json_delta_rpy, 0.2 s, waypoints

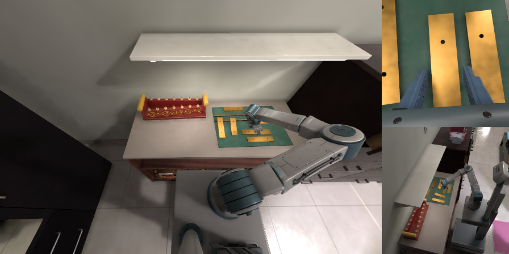R 479 -309 36, 1 -50 -87, -100 -2 0, 47. Base. Camera -5 150 775, 57 0 -82, 1 -100 0

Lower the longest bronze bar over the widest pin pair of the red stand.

{"arm": {"position": {"x": 0.0, "y": -0.1, "z": -12.1}, "rotation": {"roll": 0.1, "pitch": -0.1, "yaw": 0.0}}}
